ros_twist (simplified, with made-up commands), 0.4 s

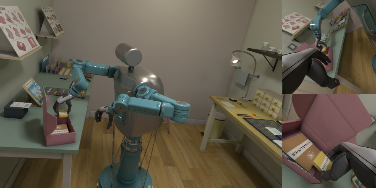R 530 -29 906, 1 -9 -100, 100 -3 1, 43, tips 15 14 124, 21 72 125, 4 72 125. L 354 270 974, 6 -12 -99, -43 89 -14, 61, tips 15 -9 124, 21 -84 126, 4 -84 125. Base. Camera 721 1292 1570, -46 -82 -34, -89 43 16

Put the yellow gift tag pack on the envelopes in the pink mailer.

right_twist: {linear: {x: 0.066, y: 0.177, z: -0.007}, angular: {x: 0.00, y: -0.02, z: 0.15}}
right_gripper: {position: 0.028}
right_thumb: {thumb_x: 0.000, thumb_y: 0.000, thumb_z: 0.000}
right_index: {index_x: 0.000, index_y: 0.000, index_z: 0.000}
right_middle: {middle_x: 0.000, middle_y: 0.000, middle_z: 0.000}
left_twist: {linear: {x: 0.000, y: 0.000, z: 0.000}, angular: {x: 0.00, y: 0.00, z: 0.00}}
left_gripper: {position: 0.061}
left_thumb: {thumb_x: 0.000, thumb_y: 0.000, thumb_z: 0.000}
left_index: {index_x: 0.000, index_y: 0.000, index_z: 0.000}
left_middle: {middle_x: 0.000, middle_y: 0.000, middle_z: 0.000}
cmd_vel: {linear: {x: 0.000, y: 0.000}, angular: {z: 0.000}}
